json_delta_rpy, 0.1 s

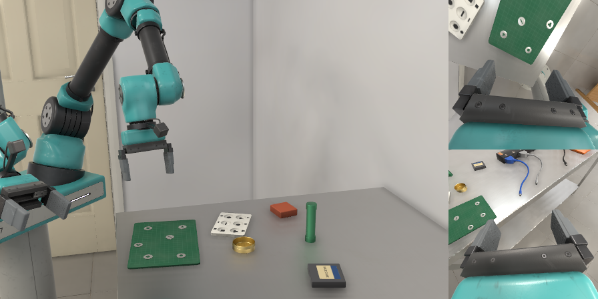R 572 -313 990, 94 3 -35, 10 -98 18, 94. L 576 -17 987, 23 -13 -96, -55 -84 -1, 94. Camera 1354 -868 1375, -53 80 -28, 84 55 -2

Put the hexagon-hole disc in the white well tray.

{"right": {"position": {"x": 0.0, "y": 0.1, "z": 0.0}}, "left": {"position": {"x": -2.1, "y": -2.9, "z": 0.4}, "rotation": {"roll": 0.0, "pitch": 0.4, "yaw": -0.3}}}
